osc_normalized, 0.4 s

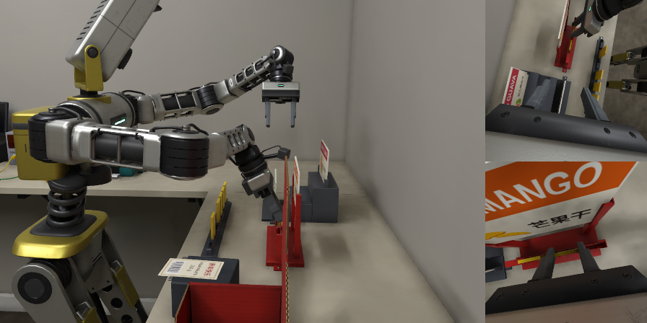R 514 -36 954, 48 0 -88, -1 -100 0, 43. L 518 218 1144, 0 -46 -89, -100 1 0, 60. Base. Camera 487 -1107 1331, -6 97 -22, 100 6 0

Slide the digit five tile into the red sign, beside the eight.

[0.001, 0.000, -0.026, 0.000, 0.000, 0.000, 0.40, 0.000, 0.000, 0.000, 0.000, 0.000, 0.000, -0.09, 0.000, 0.000, 0.000]
